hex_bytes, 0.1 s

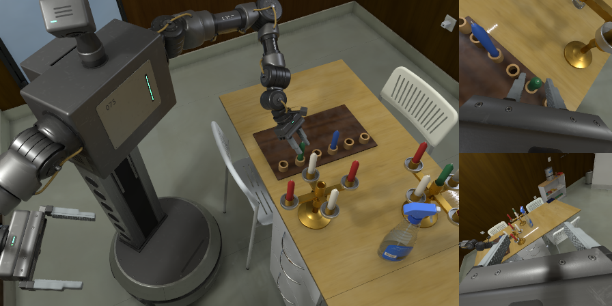R -297 616 283, 95 30 3, -2 16 -99, 110. L 200 1088 880, 50 77 -40, -63 0 -78, 40. Camera 1195, -5 78 62, 100 6 0

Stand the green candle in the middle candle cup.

8008008008008008000007FA80580C800800800A39
